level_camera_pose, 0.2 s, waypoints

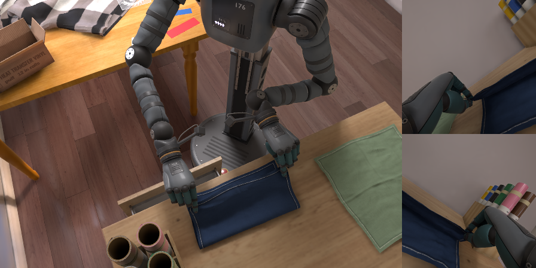R -38 838 254, 24 74 -63, 26 -67 -69, 0, tips 13 41 125, 16 52 126, 6 45 63, -11 43 56, -22 42 51. L 214 838 353, 27 74 -61, -29 67 68, 0, tips 9 -43 124, 17 -50 125, 6 -45 63, -10 -43 56, -22 -41 51. Camera 1779, -2 87 50, 100 2 0
R490709314524574437526433431000t500500500i500500500m500500500r500500500l500500500 L554709338527574439471567568000t500500500i500500500m500500500r500500500l500500500

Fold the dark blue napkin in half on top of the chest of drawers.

R487718323524574437527433431000t504520493i504481492m500499501r501500500l501499501 L550718347525575438473567570000t508483494i503518492l501501501
